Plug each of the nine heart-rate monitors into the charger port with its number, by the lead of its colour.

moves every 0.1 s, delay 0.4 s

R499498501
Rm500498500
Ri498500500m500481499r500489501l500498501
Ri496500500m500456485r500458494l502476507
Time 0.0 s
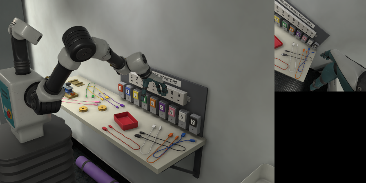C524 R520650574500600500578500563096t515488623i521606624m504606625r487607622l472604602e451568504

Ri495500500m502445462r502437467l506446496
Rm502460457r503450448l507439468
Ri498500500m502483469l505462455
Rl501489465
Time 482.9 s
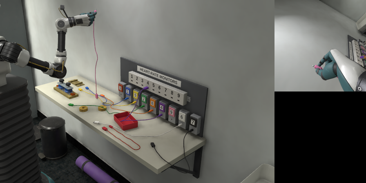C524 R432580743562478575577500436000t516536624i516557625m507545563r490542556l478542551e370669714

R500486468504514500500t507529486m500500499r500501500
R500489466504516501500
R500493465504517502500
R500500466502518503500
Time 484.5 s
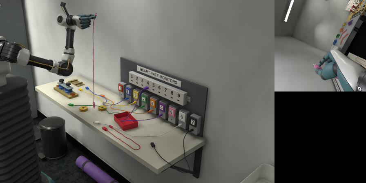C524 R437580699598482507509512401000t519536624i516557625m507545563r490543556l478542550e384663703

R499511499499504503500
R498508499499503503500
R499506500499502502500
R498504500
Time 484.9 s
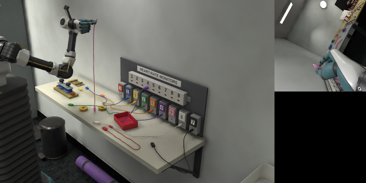C524 R438588696599488495496510401000t519536624i516557625m507545563r490543556l478542550e384666699

R498503500500501501500
R498501499
hold
R498499500
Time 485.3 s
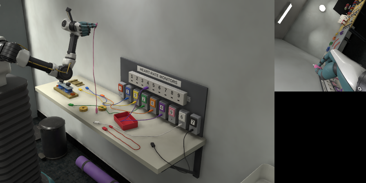C524 R439592695599492491491508401000t518537624i516557625m507545563r490543556l478542550e383668698

hold
Rt501528487i506471484
hold
hold
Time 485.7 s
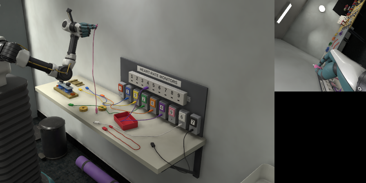C524 R439594695599493490490508401000t518537624i516557625m507545563r490543556l478542550e383668698

hold
R498498499
hold
Rt506527488i506470484
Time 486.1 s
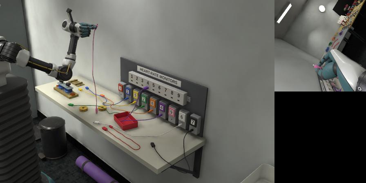C524 R439594695599493490490508401000t517537623i516557625m507545563r490543556l478542550e383668698

hold
hold
Rt507528487
R497499499499500500500
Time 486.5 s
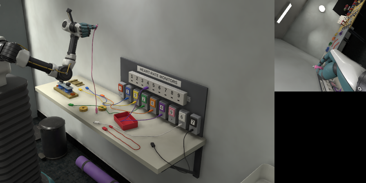C524 R439594695599493490490508401000t513537623i516557625m507545563r490543556l478542550e383668698

R495505496496499499500
R493513493493498497500
R492519490489498496500
R492520489487499496500
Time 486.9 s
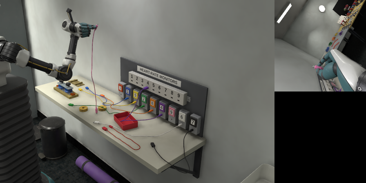C524 R439594695599493490490508401000t514537623i516557625m507545562r490543556l478542550e383668698

R492520489484501497500
R493519490483503498500t508528487i506471484
R494517492482505499500
R495515494482506499500
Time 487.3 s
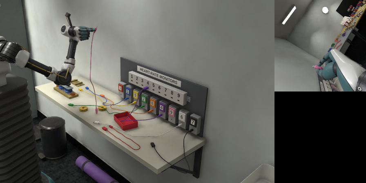C524 R437599693599489493492499400000t514537623i516557625m507545562r490543556l478542550e383675688

R496514495482507500500
R497513496482508500500
R498513496482509500500
R498513497482508500500
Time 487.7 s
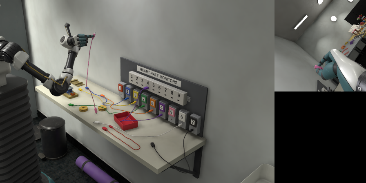C524 R435607689599485493489477403000t515536624i516557625m507545562r490543556l478542550e382681668

R498514498483507501500
R498513499484507501500
R499512499486506501500
R499510500489504501500
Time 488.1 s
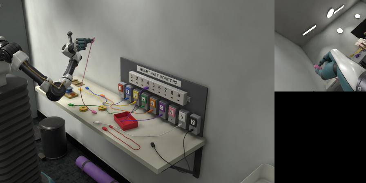C524 R434613687597482486479454414000t517536624i516556625m507545562r490543556l478542550e381681653

R499505500494502501500
hold
hold
hold
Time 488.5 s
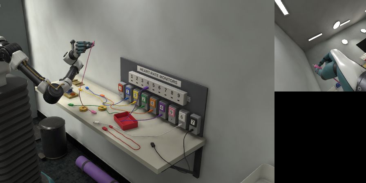C524 R434619685596480481473435429000t518536624i516556625m507545562r490543556l478542550e380679643

Rt503528487
hold
R500499502
hold
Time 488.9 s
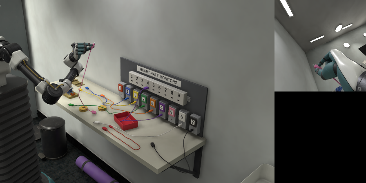C524 R434620685596480481472431433000t518536624i516556625m507545562r490543556l478542550e380678640

hold
hold
hold
B499497501
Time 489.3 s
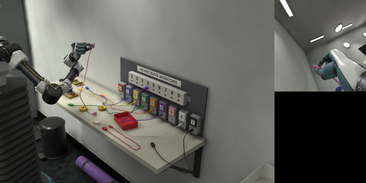C524 R434620685596480481472431433000t517536624i516556625m507545562r490543556l478542550e380678640

B499491503
B498485504
B497480506
B496475507
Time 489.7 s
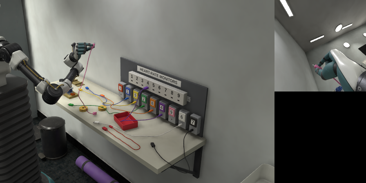C524 R434621685596480481472431433000t517536624i516556625m507545562r490543556l478542550e380678641

B495469509
R498498501 B494465509
B494462511
Rt502528487 B494459512
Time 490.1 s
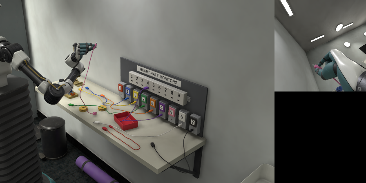C524 R438621684596480482473431432000t517536624i516556625m507545562r490543556l478542550e385678638

B493456513
B493455513
B493453513
B493452513
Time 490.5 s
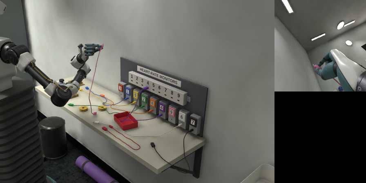C524 R449621679597480484475431432000t517536624i516556625m507545562r490543556l478542550e397678632

B493453513
B493453514
B493455513
B493458512
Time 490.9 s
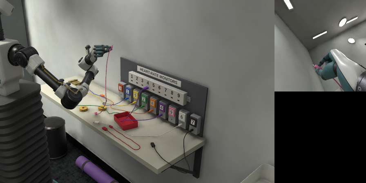C524 R463620674597480488477431431000t516536624i516556625m507545562r490543556l478542550e413678625

B494461511
B494464510
B495467509
B496472508
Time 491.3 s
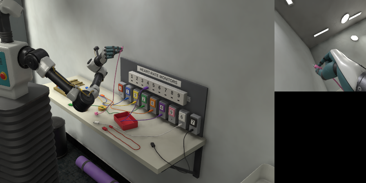C524 R479621668598480492480431430000t516536624i516556625m507545562r490543556l478542550e430679618

B497478507
B497483505
B498489503
B499495501
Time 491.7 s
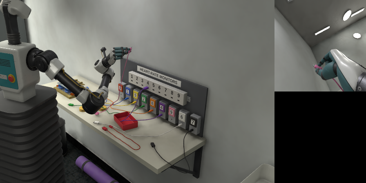C524 R491620664598480495482432429000t516536624i516556625m507545562r490543556l478542550e444679613

hold
hold
hold
hold
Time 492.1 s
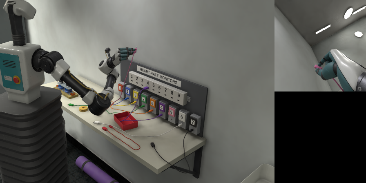C524 R497621662598480496483432429000t516536624i516556625m507545562r490543556l478542550e451679610

hold
hold
hold
hold
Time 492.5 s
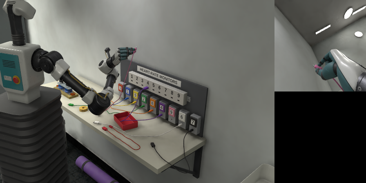C524 R497620663598480496483431429000t516536624i516556625m507545562r490543556l478542550e451679610

hold
R500504499496503501500
R502510498491507501500
R504514496487510502500
